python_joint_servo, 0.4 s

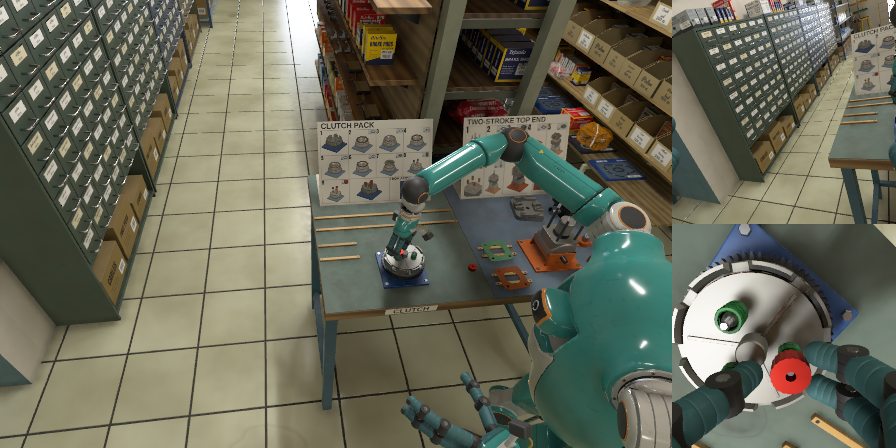R joints 107 54 -98 86 106 -74 -19, 528 -171 107, 2 -1 -100, 35 94 0, 26, tips 0 -22 146, 12 21 147, -12 21 146. L joints -6 52 53 137 -76 53 -124, 361 335 337, 81 -58 -7, -56 -75 -36, 126, tips 0 75 145, 12 -74 147, -12 -74 147. Torso joints 477. Base. Camera 445 679 1011, 23 -68 -70, -93 -36 4
right.servo_j([1.871, 0.939, -1.704, 1.504, 1.854, -1.289, -0.336])
right.gripper.move(0.026)
right.move_thumb(0.000, -0.022, 0.146)
right.move_index(0.012, 0.021, 0.147)
right.move_middle(-0.012, 0.021, 0.146)
left.servo_j([-0.110, 0.905, 0.926, 2.398, -1.334, 0.928, -2.164])
left.gripper.move(0.126)
left.move_thumb(0.000, 0.075, 0.145)
left.move_index(0.012, -0.074, 0.147)
left.move_middle(-0.012, -0.074, 0.147)
torso.move(0.477)
base.move(0.000, 0.000, 0.000)

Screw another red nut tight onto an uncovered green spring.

right.servo_j([1.815, 0.937, -1.619, 1.492, 1.808, -1.336, -1.219])
left.servo_j([-0.110, 0.906, 0.925, 2.398, -1.335, 0.928, -2.163])
